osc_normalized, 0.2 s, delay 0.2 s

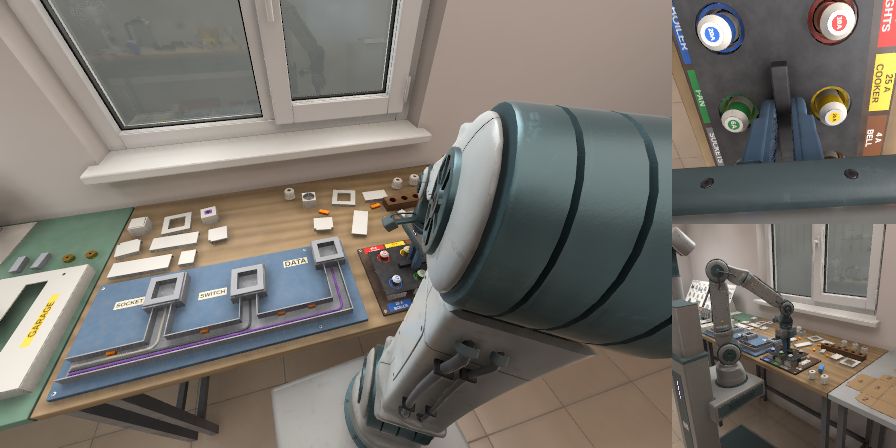R 292 -174 59, 0 0 -100, 100 -7 0, 11. Base. Camera 1 125 550, 68 -22 -70, -31 -95 0

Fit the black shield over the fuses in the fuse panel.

[-0.006, 0.002, 0.000, 0.000, 0.000, 0.000, 1.00, 0.000, 0.000, 0.000]
